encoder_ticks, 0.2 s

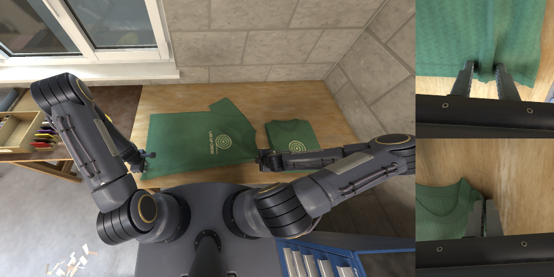R joints 67 59 29 135 -159 44 9, 335 -299 789, 42 0 -91, -91 1 -42, 4. L joints 14 53 -22 121 16 -1 -133, 319 331 775, 0 0 -100, -100 0 0, 30. Torso joints 589. Base. Head -2 61. Camera 38 -4 1585, 48 -2 -87, -4 -100 0
2807,2722,2383,3578,236,2545,2152,4,2211,2647,1795,3423,2227,2038,539,30,589,0,0,2048,2020,2741

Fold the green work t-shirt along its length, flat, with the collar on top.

2806,2721,2383,3579,237,2545,2152,5,2212,2651,1796,3422,2228,2035,540,27,589,0,0,2048,2019,2741
